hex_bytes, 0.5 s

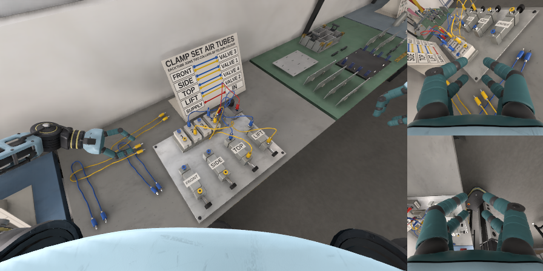R 555 368 306, -12 99 -8, 54 0 -84, 25, tips 19 -20 131, 19 21 131, -19 20 131, -19 -21 131. L -268 501 281, 86 49 16, -11 48 -87, 25, tips 19 21 131, 19 -21 131, -19 -21 131, -19 20 131. Base. Head 2 57. Camera 655, 0 84 54, 100 0 0

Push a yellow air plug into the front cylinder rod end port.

800800800800800800C788008008008008008008008008008008008007046B36FAAA587D1B1C69800800800800800800800800800800800800800800800800800
